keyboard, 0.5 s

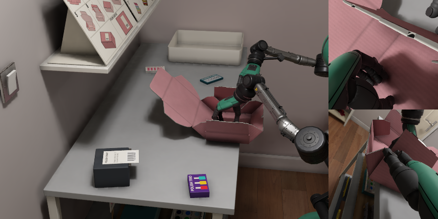R 343 862 1791, -12 96 -24, -37 -27 -89, 28, tips 56 104 74, 27 143 97, 5 151 105, -17 145 98, -32 104 103. L 230 888 1612, 4 100 -2, 87 -5 -49, 32, tips 15 -23 124, 21 -70 125, 4 -70 125, -13 -71 122, -28 -73 109. Base. Camera 1706, -1 45 89, 100 2 0

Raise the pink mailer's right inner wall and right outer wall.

R> a18 r13 w52 k1 q4 x1 L> z6
